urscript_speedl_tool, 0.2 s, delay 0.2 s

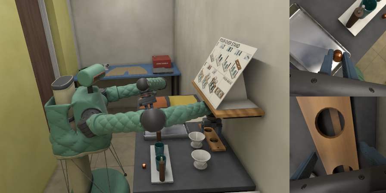R 395 778 1185, 0 100 0, 100 0 3, 100. L 9 633 1233, 22 91 -36, -85 0 -53, 21. Base. Camera 1626, -2 38 93, 100 6 0

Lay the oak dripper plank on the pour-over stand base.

speedl(in_tool([0.000, -0.004, 0.008, 0.00, 0.00, 0.00]), a=5) # right
rq_move(30) # right
speedl(in_tool([0.000, 0.000, 0.000, 0.00, 0.00, 0.00]), a=5) # left
rq_move(254) # left
set_base([0.000, 0.000, 0.00])
